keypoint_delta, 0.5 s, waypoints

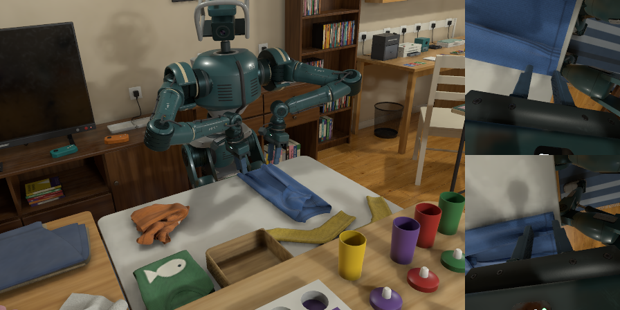R -3 692 1348, 14 99 8, -48 0 88, 33. L 127 692 1415, -13 99 -8, -48 1 88, 33. Base. Camera 1496, -2 42 91, 100 6 0

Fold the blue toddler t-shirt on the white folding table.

R501520501 L497521506 B500500500
